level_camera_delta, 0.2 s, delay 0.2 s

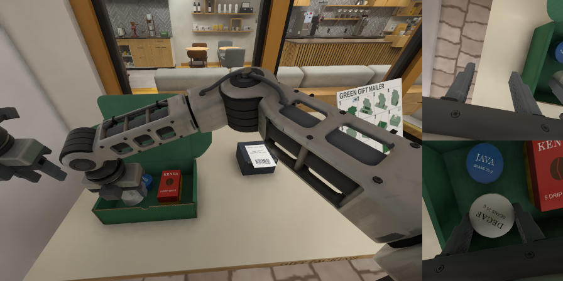R -220 379 265, -2 97 25, 100 0 8, 56. L -398 300 257, -2 96 29, 100 0 8, 51. Base. Head -18 37. Camera 453, 0 60 80, 100 0 0

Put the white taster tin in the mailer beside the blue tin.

R500546505500500500516 L500500500 B500500500 E500500
